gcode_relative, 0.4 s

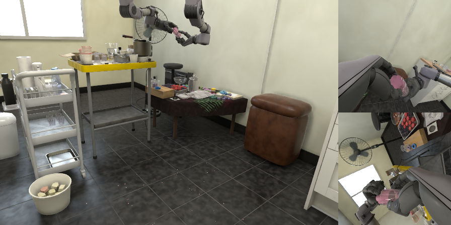R 441 -1 985, -9 86 51, 43 50 -76, 31, tips 15 24 124, 23 70 125, 5 70 124, -12 43 55, -28 40 51. L 454 41 1014, -38 -80 -46, -89 45 -5, 29, tips 15 -24 125, 22 -70 126, 5 -68 126, -11 -40 65, -27 -38 59. Base. Camera -1210 -704 1009, 85 39 -34, 43 -90 4

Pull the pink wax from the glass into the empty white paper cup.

T1 G91 G1 X0.0 Y0.0 Z0.0 A0.0 B0.0 C0.0 S16.2
T2 G91 G1 X0.0 Y0.0 Z0.0 A0.0 B0.0 C0.0 S11.7
T2 M100 (thumb) 1.8 -16.9 -6.4
T2 M100 (index) -0.7 7.3 -3.0
T2 M100 (middle) 0.0 9.4 -3.3
T2 M100 (ring) 0.1 -0.1 -4.8
T2 M100 (little) 0.0 0.0 -3.1
